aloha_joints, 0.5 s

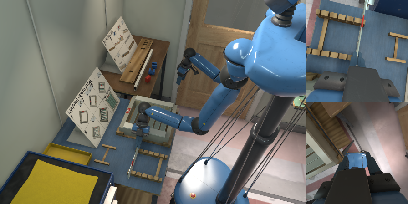R joints -11 10 104 2 -107 6, 500 -131 160, 11 5 -99, 10 -99 -4, 54. L joints 14 5 86 -31 -97 98, 409 416 63, -22 47 -85, 91 42 0, 3. Torso joints 801. Base. Camera -147 1104 1292, 41 -58 -70, -78 -62 6
[0.245, 0.095, 1.504, -0.543, -1.695, 1.716, 0.04, -0.184, 0.169, 1.817, 0.030, -1.869, 0.098, 0.58, 0.801, 0.000, 0.000, 0.000]

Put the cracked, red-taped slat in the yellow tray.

[0.233, 0.105, 1.595, -0.574, -1.742, 1.567, 0.00, -0.183, 0.169, 1.817, 0.030, -1.869, 0.098, 0.58, 0.801, 0.000, 0.000, 0.000]
